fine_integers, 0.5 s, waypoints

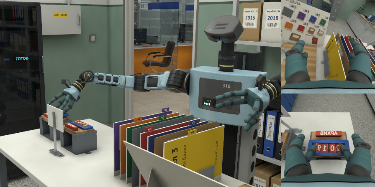R 393 -725 142, 74 -20 -64, -25 -97 1, 112, tips 19 -66 131, 19 66 131, -19 43 135, -19 -42 135. L 492 215 297, 81 -46 -37, -35 -88 33, 112, tips 19 66 131, 19 -66 131, -19 -66 131, -19 66 131. Base. Camera 1569 619 596, -80 -57 -21, -58 81 1
39255,-72458,14177,27223,-3381,12761,11170,1858,-6603,13110,1857,6633,13105,-1857,4345,13524,-1857,-4181,13533,49158,21541,29722,22604,-1702,13830,11170,1857,6612,13103,1857,-6615,13100,-1857,-6615,13101,-1857,6615,13100,0,0,0

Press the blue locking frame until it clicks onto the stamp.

39332,-72706,13017,27367,-3476,12664,11170,1858,-6592,13117,1857,6634,13080,-1857,8970,11713,-1857,-9070,11580,49308,21268,29721,22632,-1714,13823,11170,1857,6612,13103,1857,-6616,13100,-1857,-6616,13100,-1857,6616,13100,2,-1,-1
